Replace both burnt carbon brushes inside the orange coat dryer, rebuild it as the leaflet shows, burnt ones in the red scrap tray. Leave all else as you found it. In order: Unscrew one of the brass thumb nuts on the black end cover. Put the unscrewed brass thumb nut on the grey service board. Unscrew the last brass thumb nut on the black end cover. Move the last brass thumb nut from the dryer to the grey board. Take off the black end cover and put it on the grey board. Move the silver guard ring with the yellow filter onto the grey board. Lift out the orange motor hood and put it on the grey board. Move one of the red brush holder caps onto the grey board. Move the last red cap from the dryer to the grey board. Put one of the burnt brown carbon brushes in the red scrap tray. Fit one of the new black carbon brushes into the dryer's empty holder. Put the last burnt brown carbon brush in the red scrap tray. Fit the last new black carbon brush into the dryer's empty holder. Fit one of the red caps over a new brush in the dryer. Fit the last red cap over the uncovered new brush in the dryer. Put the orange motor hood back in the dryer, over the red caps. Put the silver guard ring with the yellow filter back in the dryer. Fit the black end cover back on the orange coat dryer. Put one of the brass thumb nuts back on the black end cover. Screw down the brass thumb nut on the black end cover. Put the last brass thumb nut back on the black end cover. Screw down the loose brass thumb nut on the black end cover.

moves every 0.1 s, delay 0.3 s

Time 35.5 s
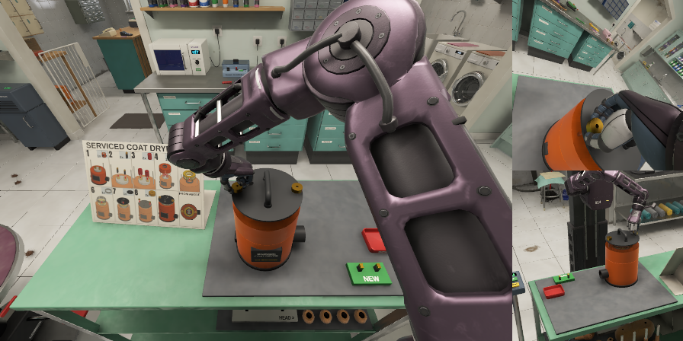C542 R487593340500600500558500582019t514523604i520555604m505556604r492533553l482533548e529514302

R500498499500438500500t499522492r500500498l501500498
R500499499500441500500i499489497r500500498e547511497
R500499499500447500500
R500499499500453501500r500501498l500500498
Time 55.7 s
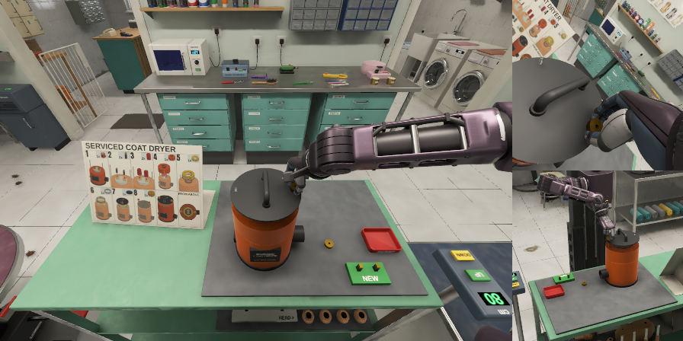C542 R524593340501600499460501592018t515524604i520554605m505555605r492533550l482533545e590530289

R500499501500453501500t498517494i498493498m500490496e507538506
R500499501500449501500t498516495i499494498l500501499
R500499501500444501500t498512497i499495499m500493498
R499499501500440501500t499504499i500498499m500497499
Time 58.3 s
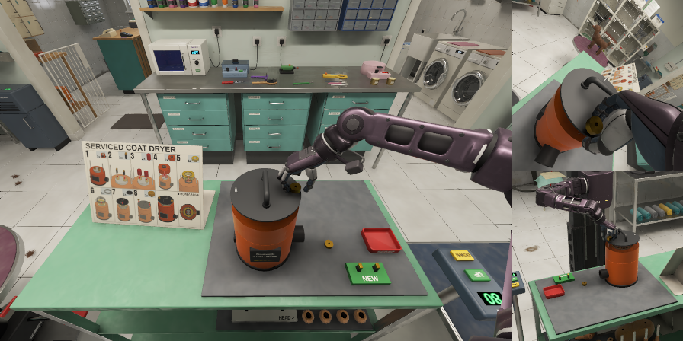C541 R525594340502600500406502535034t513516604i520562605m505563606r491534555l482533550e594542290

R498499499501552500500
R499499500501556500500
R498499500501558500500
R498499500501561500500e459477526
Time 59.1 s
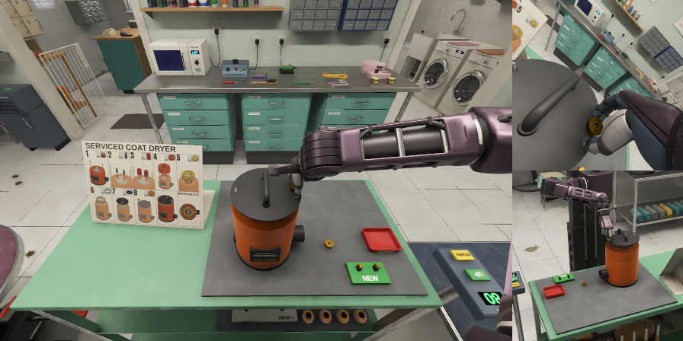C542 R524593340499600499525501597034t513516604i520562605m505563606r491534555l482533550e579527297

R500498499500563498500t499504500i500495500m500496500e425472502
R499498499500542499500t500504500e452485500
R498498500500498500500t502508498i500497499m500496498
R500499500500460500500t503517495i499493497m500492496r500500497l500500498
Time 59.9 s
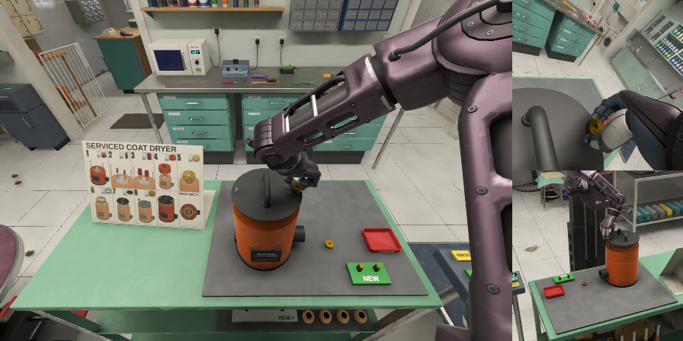C541 R525593340500600500571500570020t513522604i520555605m505554605r491534553l482533548e555508298

R499499499500439501500r500500498l501500498e573557482
R499499499501440500500t501523491r500500498l500500498e554546479
R499499499501444500500r500500498
R499499499500449500500
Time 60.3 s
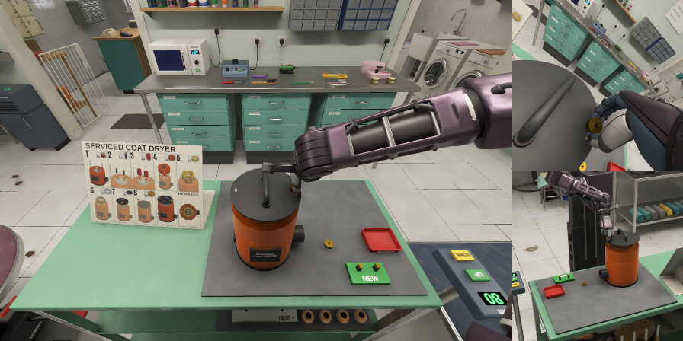C542 R524593340500600499485501599019t513523604i520555605m505554605r492534551l483533546e584525292

R499499499500452500500t500523491r500501498l500501498e513516493
R499499500500453500500e509528501
R499499500500452500500e504537508
R499499500500447500500
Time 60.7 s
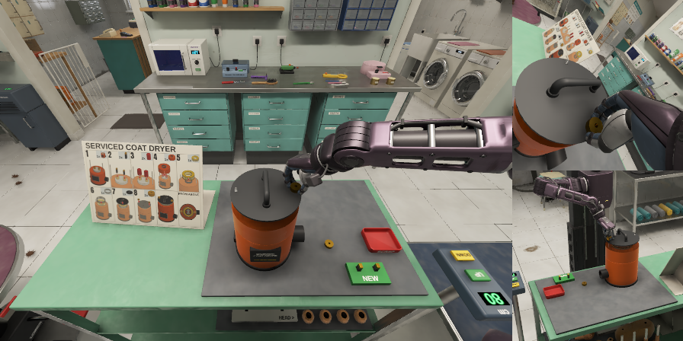C542 R524593340501600499431501573019t513523604i520555605m505554605r492534549l482533544e594534287

R499499499500443501500t500516495i499491498m500492497r500501499l500501500
R499499499500439501500t500505499i500497499m500498499r500501500l500501500
R499499499500448500500t500498500i500501500m500501500r500500501l500499500e472508526
R498499499500488500500t500496500i500503500m500503500r500499501l500499500
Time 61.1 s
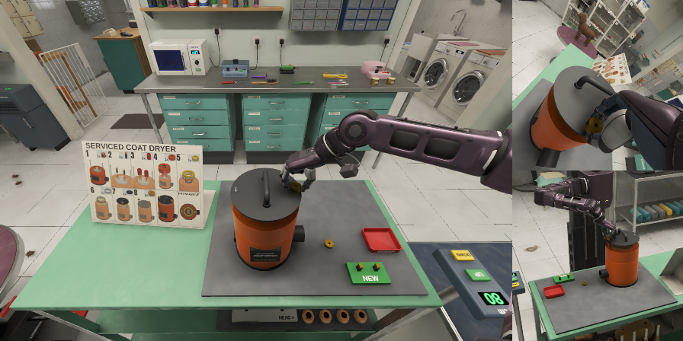C542 R524593340501600500401501513019t513523604i520556605m505555605r492535548l482534543e593545292

R499499498500530499500t499494500i499505500m500505500e516489484
R500499497500553499500t500494500i500506500m500506500r500500502l501499502
R500499497500557499500i500503500r500500503l501499504
R498499498500553500500t500498500
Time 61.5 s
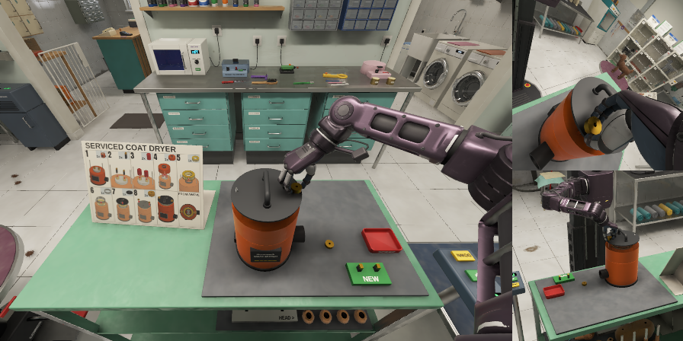C542 R525593340500600500401500489027t513519604i520559605m505558605r492534548l482534543e590546294

R497499499501550500500
R498499499501548500500r500500502l500500501e499478494
R498499499500549501500l500500501
R499499499500549501500l500500501
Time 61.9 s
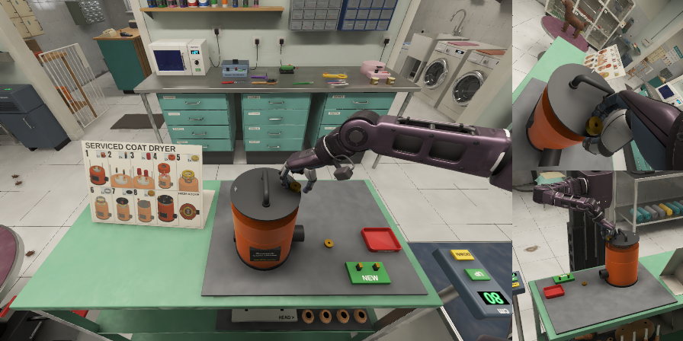C542 R524593340501600500424501565034t512515604i520562605m505562605r492534552l482533547e595540288

R499500500500554500500r500500502l500500501
R498500501501558500500l500500501e467482523
R497500500501561500500l500500502e450465525
R498499500500562499500t500503500i500497500m500497500r500499501e435450521
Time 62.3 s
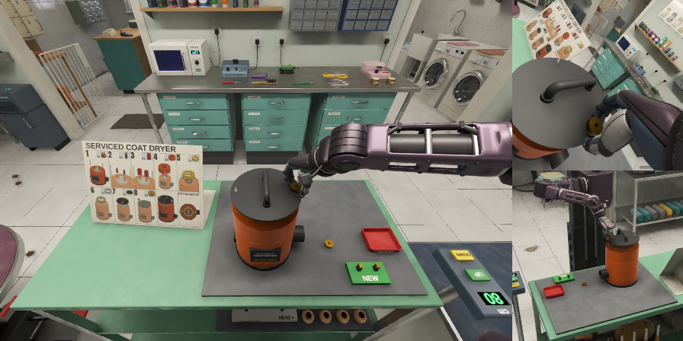C541 R524593340500600499473501596034t512515604i520562605m505562605r492534553l482533548e591534290

R499499499500563498500t500505500i500496500m500496500e425447515
R500499499500564498500i500496500m500496500e419454509
R500499499500563498500t500504500i500496500m500496500e421466503
R500498500500562499500t500503500i500496500m500496500e432481502
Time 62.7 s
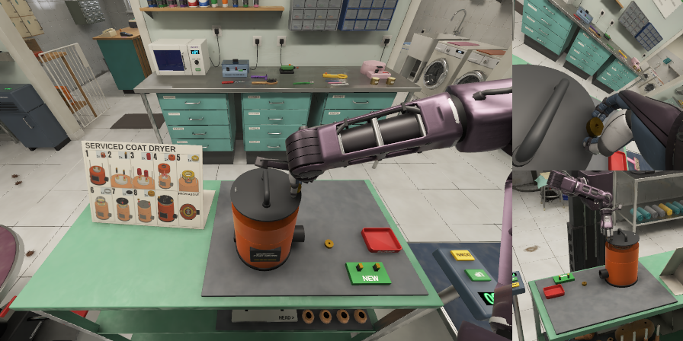C542 R524593340500600499560501580028t513519604i520559605m505559605r492533555l482533550e569518299

R498498500500544500500t500499500i500501500m500501500
R498498499500522500500t501508498i499497499m500497499l500500499
Rt502518495i499492498m500492497r500500498l501500498
Rt503523493i499489497m500489496
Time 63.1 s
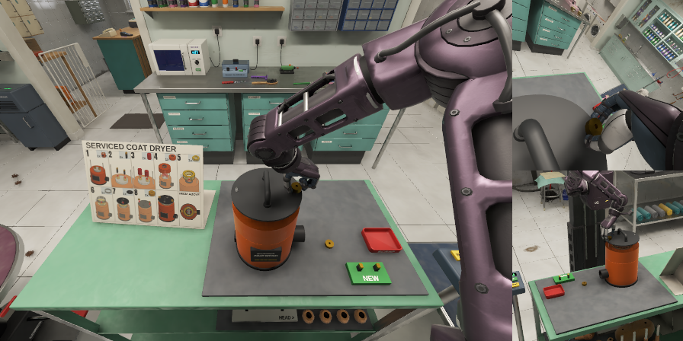C542 R525593340500600500597500525024t512520604i520557605m505557605r492533555l482533550e545509300

Rt502516496i499494499m500494498r500500497l501500498
R499499499500491500500t502518495i499492498m499492498l500500498e501496497
R500499500500470500500m499492497r500500498l500500498
R500499499500450500500t502520494i499489497m500490497r500500498l500500498
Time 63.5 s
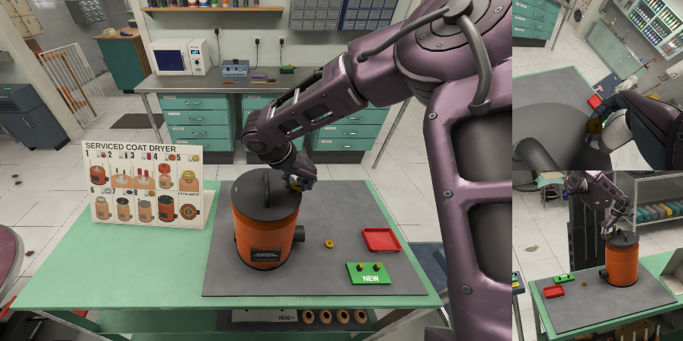C542 R525593340500600500598500521020t513523604i520555605m506555605r492533553l483533548e544510300

R500500499500440500500t502522493m500490496r500500498e549499489
R499500499499439500500t502524491i498488496r500500498l500501498e568518493
R498500499500438501500t502526490i498487496m499489495r500500498e583538493
R499500499500438501500m500488495r500501498e584552489
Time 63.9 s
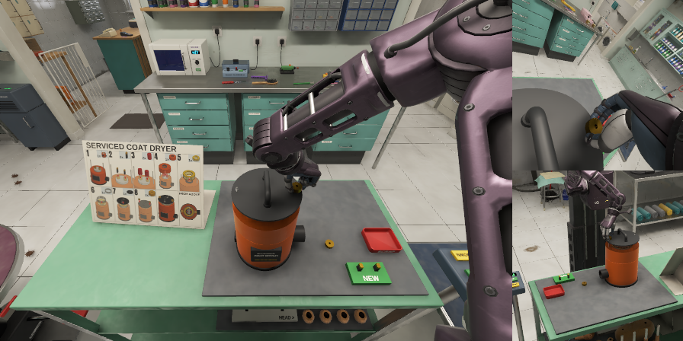C541 R525593340500600499572500569020t513523604i520555605m505554605r492533551l482533546e553507297

R499500499500438501500l500501499e575556483
R499500499500440500500
R499500499500445500500t501523492m499489496r499501499l500501499
R499500499500450501500t501521492i498489496m499490496
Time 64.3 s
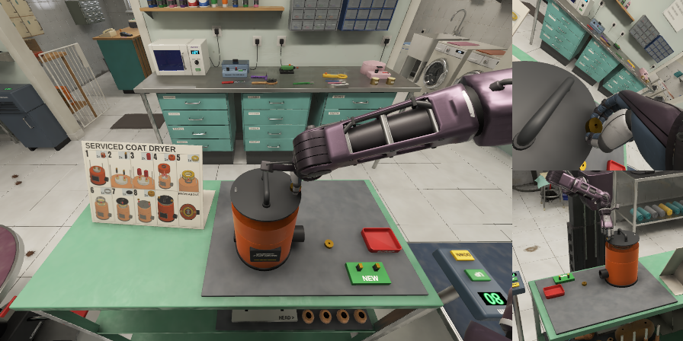C542 R524593340501600499487501599019t513523604i520555605m505555605r492534548l482534544e583524293

R499500499500453501500t501519494i498489497m500491497e516521492
R499500500500454501500t501518494i498490497r500501499e513532499
R499500500500453501500t501519494e508541506
R500500500500447501500t501518494m499491496e498540514
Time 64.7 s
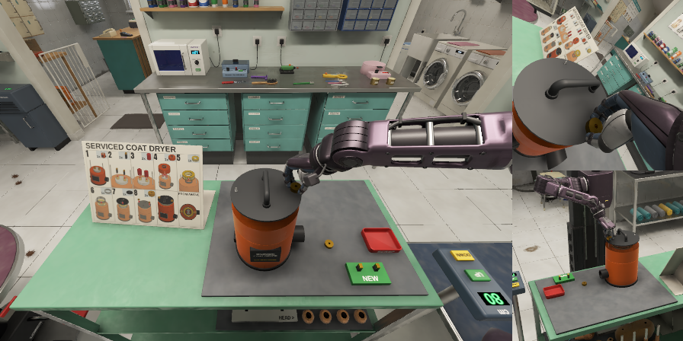C541 R524593340502600500434501575019t512523604i520555605m505555605r491535547l482535543e593532287

R500500499500441500500t501514496i499493498m499494497
R499500499500438500500t500505499i500497499m500498499
R499500499500445501500t500499500i500501500m501501500e471508527
R499500499500483501500t500497500i500503500m501503500
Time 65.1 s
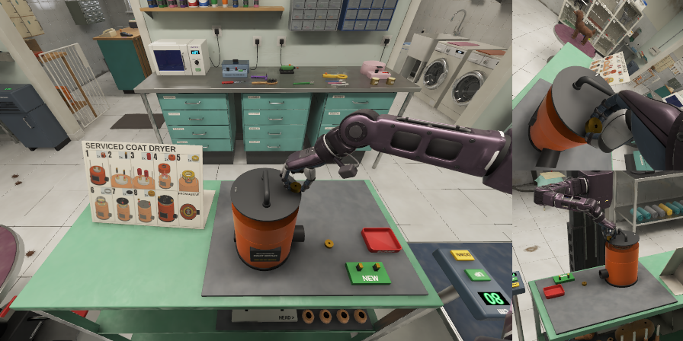C541 R524593340501600500401501515020t513523604i520556605m505555605r492535547l482535543e593546292

R499500499500527499500t499495500i500505500m500505500
R500499498500553499500t499493500i500506500m500507500r500498502l500499503e526489475
R500498498501557500500t500495500i500504500m500505500r500499505
R498499499501555500500t500498500m500502500r500499504l500498505
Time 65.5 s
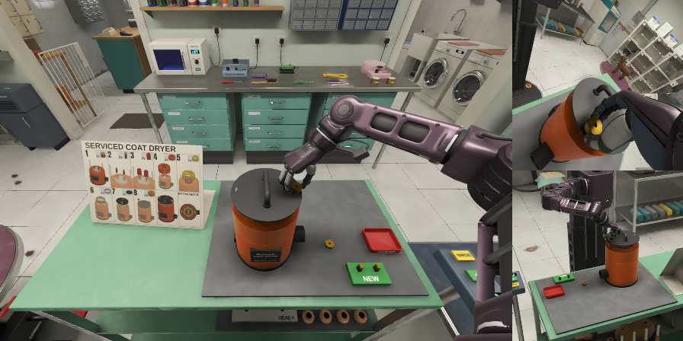C542 R525593340501600500401501487026t513520604i520559605m506558605r492535547l482535543e590547295

R497499499501552500500l500500503e508480486
R497499498500550500500r500500502l500500502
R498499498500552501500l500500501e496494502
R499499500501554501500r500500502
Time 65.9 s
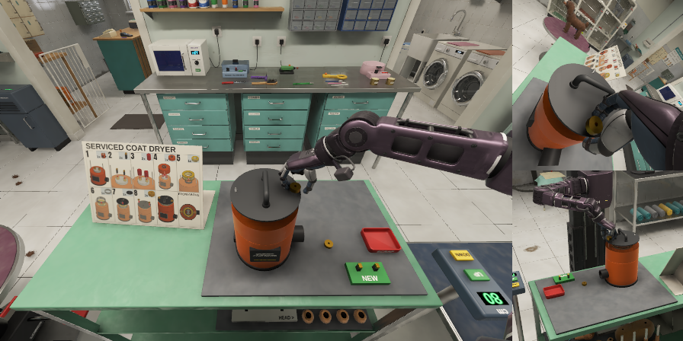C542 R524593340502600500423502564035t513515604i520563605m505563605r492534551l482534548e595541288

R499499501501557500500r500500502l501500501
R498499501501560500500e463474525
R497500500500562500500r500500502e447455525
R498499499500562499500t500505500i500495500m500495500l500499501e434443520
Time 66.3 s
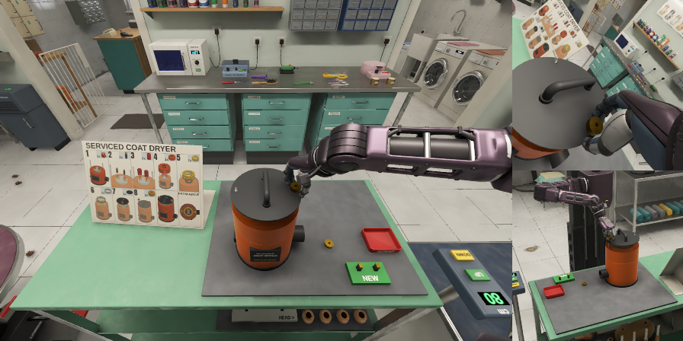C541 R524593340500600499486501599035t513515604i520563605m505563605r492534554l482533549e591538291

R499499499500562498500e428447514
R500499499500563498500i500495500m500495500e422454508
R500499499500563498500t500504500i500495500m500495500e423465503
R500498500500555499500i500496500e438480501
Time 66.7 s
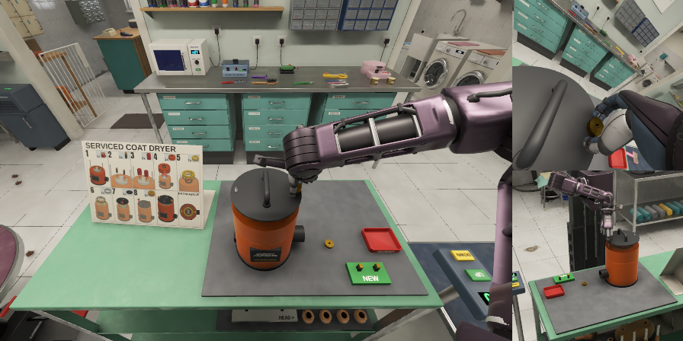C542 R524593340499600499556501583028t513519604i520559605m505559605r492534555l482533550e569520299

R499497500500516499500t500501500i500499500m500499500e471485495
R499498499500473500500t501510498i499496499m500495498r500500499l500500499
R499499498500446500500t503520494i498491497m499490496r500500497l501500498
R500499497499439500500t503526491i498488496m499488495e557507489
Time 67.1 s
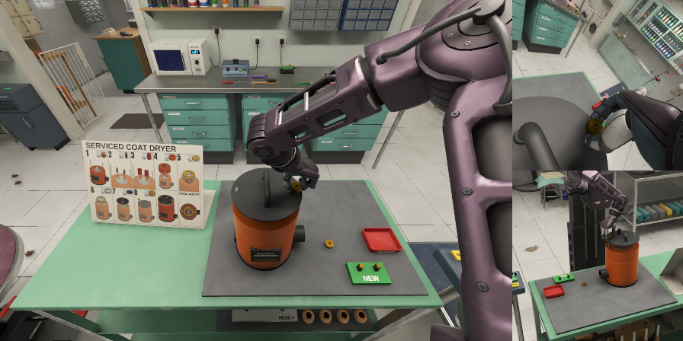C542 R525593340500600500594500534023t512520605i520556606m505557606r492534555l482532550e547510300

R499499498499437500500t501524491l501501498e576528492
R499499498500437501500t499525491i499487496m500487495r500500498l501500498e586547490
R500499498501437501500t498524491r500500498e580557484
R500499499501439501500r500500498l500500498e564554480
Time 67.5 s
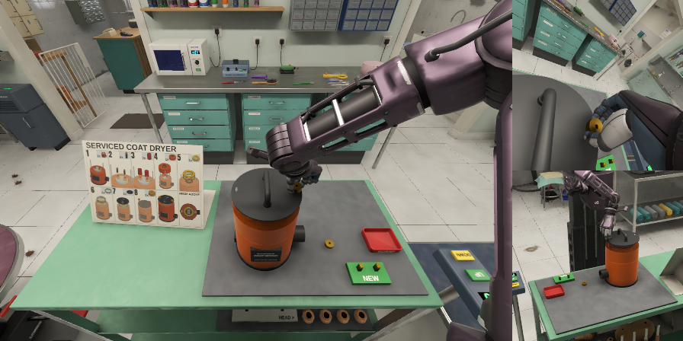C542 R525593340501600498544501590018t516524604i519554605m505555605r492534553l483533548e566512296

R500499499501443500500t497522492i498489496m500488495r500500498l500500498e546542480
R500499499500447500500t497518493i498491497m500490496r500500498
R500500499500450500500t497515495i499493498m500491497r500500498l500501498
R500499500500451501500t497513496i499493498m499492497r500501498e511524497
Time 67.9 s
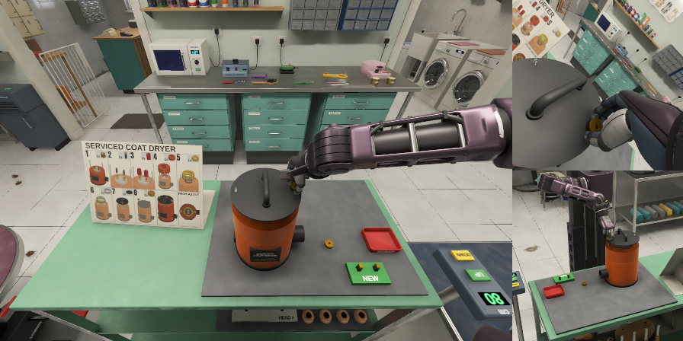C542 R524593340501600499457501590018t515524604i520554605m506555605r492534550l482533545e590531289

R501499500500451501500m499491497e507534504
R501499501500449501500l500501499e499538512
R500500501500444501500t498512496i499494498m500492497
R500500501500440501500t499505499i500497499m500497499
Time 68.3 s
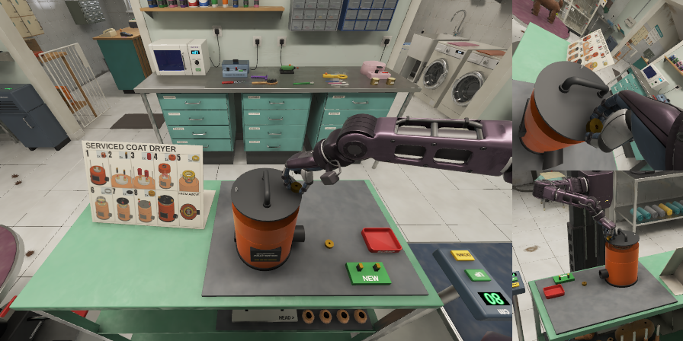C541 R524593340502600500411502545019t514523604i520554605m505556605r492534548l482534544e595539288

R500499501499440501500t500499500i500501500m500501500l500499501e469508528
R499499500499456501500t500497500i500502500m500503500
Rt499495500i500504500m500504500
R499499499500494500500t498493500i499506500m500506500r500500502l500500501
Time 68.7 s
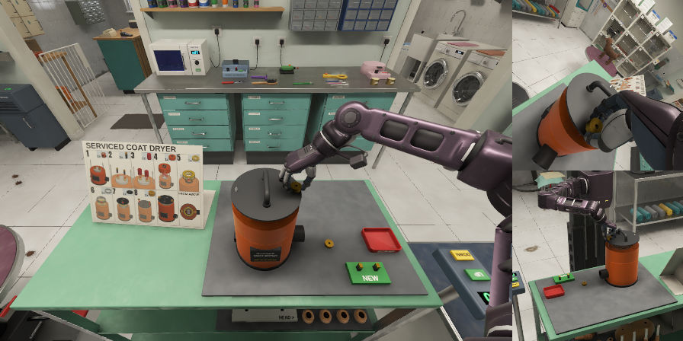C541 R524593340501600501402501479021t515523604i521555605m505557606r492534548l482534543e588548297

Rr500499503l500500501
Rt499498500m500502500l500499504
R498500499500509500500i500501500r500500505
R499500499500530500500
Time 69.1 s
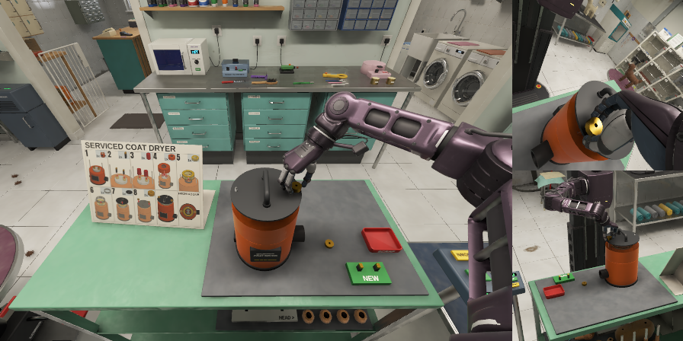C541 R524592340500600500408500460035t513515604i520562605m505563606r492534550l482534545e584548300

R500500499500550500500e529490474
R500499498500558500500r500500502l501500502
R499498498501558500500e520476475
R498499498501554500500
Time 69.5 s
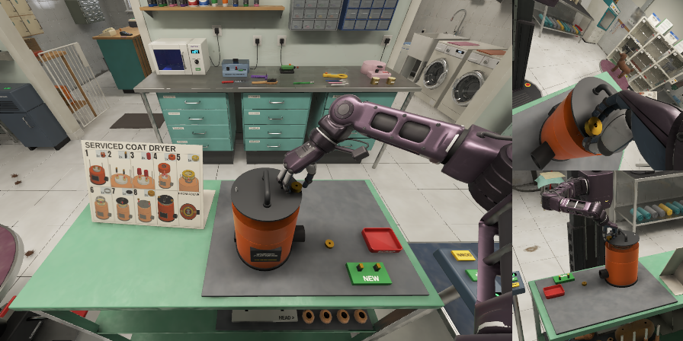C542 R525593340501600500400501494034t513516604i520562605m505563606r492534554l482533548e590546294

R498499498501550501500
R498500498500549501500e500492497
R498499499500552501500e496500505
R498499500501555501500
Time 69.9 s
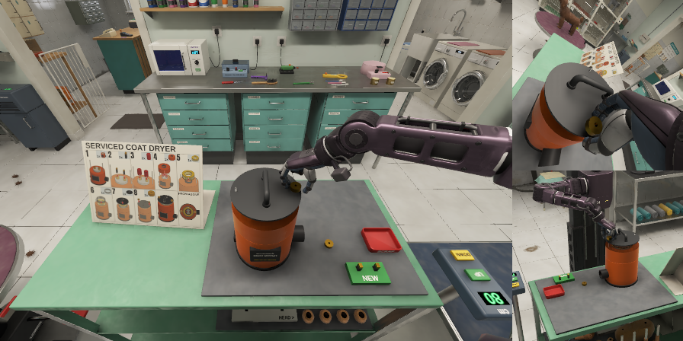C541 R525593340501600500427501568034t513516604i520562605m505563606r492534555l483533550e595538288

R498499501501558500500e474486521
R498499501500561500500e458467525
R498499500500562499500e443452524
R499499500500563499500t500505500i500495500m500494500e431446519
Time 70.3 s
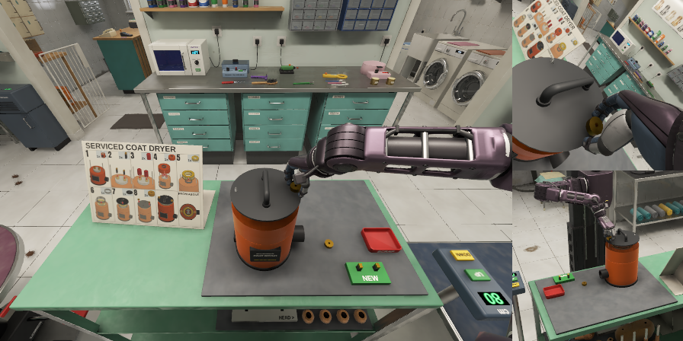C541 R524593340500600499483501598034t513516604i520562605m505563606r492534555l483533550e590536292

R500499499500563498500e423449512
R500499499500562498500i500495500m500494500e421457505
R500498499500563498500t500504500i500495500m500496499e424470502
R499498500500546499500t500504500e448484500
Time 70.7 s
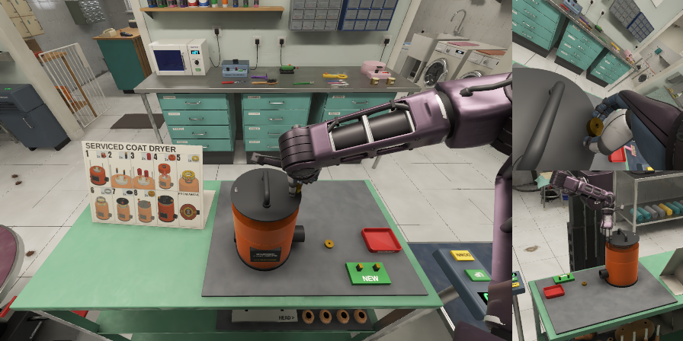C542 R524593340499600499561501579027t513519604i520559605m505558606r492534555l483533550e566518299

R498498500500503500500t500503499i500499499m500498499
R500499500500463500500t502513496i499495498m500493497r499500498l500501499
R500498498500442500500t502518494i499492497m500490496l500500498e543496488
R499499497500439500500t502521494i499492498m500490496r500500497e564513490
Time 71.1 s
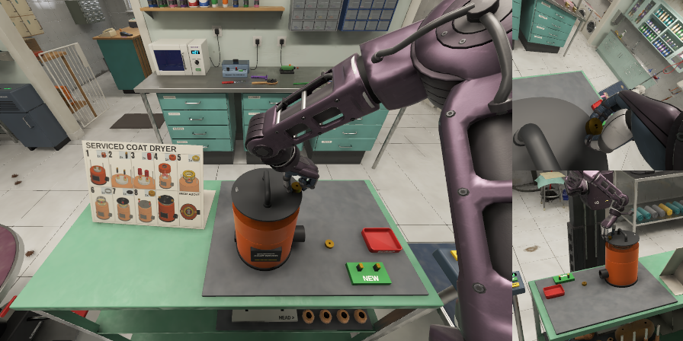C542 R525593340500600500593500537023t512521605i520556605m505556605r492534555l483533550e548509299

R498499498500438500500t500523492i499491497m500490496l500500498e579535491
R499499499500438500500t500524492i498489497m499488495r500500498l501500498e582551488
R499499499500439500500r500500498e574558483
R499499499500441500500r500500498l501501498
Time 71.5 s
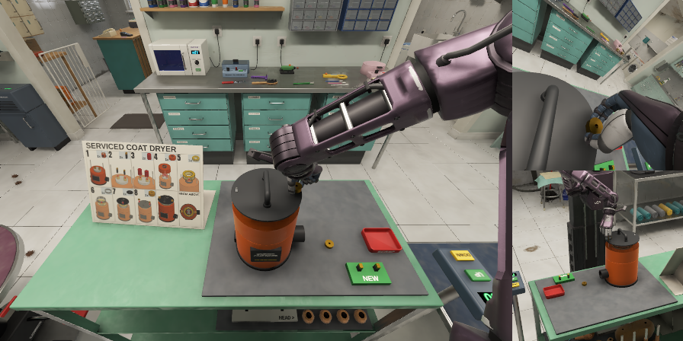C542 R524593340500600499538501593020t514522604i520555605m505555605r492534553l482533548e569514295

R500499499500444501500t501523491i498488496r500500498l500500498
R500499499500447501500
R500499500500451501500r500500498l500500498e515520493
R499499500500454501500e510530501
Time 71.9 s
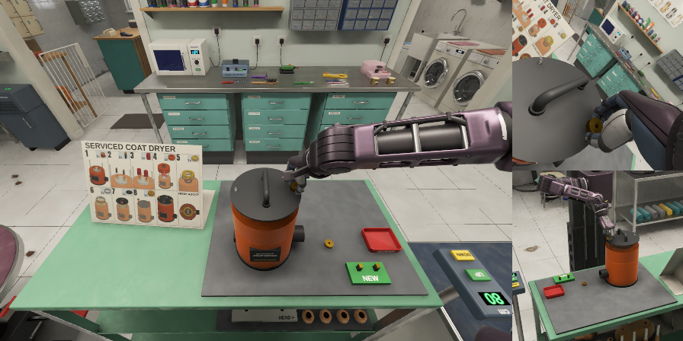C542 R524593340501600499451501587019t513523604i519555605m504555605r492534550l483533545e591530289

R499499500500454501500e506539507
R500499500500449501500t499523492r500501499l500501500
R499499500499444500500t499517494i499491497m500491496l500501500
R499499500499440500500t499506499i500496499m500497499l500501500
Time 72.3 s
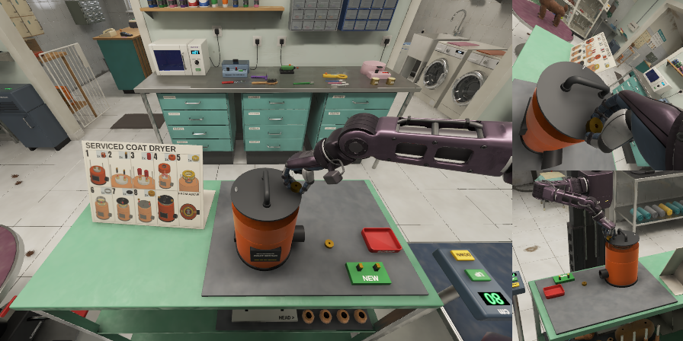C541 R524593340501600500409501541019t514523604i519556605m504554605r492534548l482533543e595540288

R499499500499446501500t500499500i500501500m500501500r500499501l500499500e470509528
R499499500499483502500t500497500i500503500m500503500
R499499499499527501500t500495500i499504500m500505500e515493486
R500499497500553500500t499493500i500506500m501506500r500500502l501499502
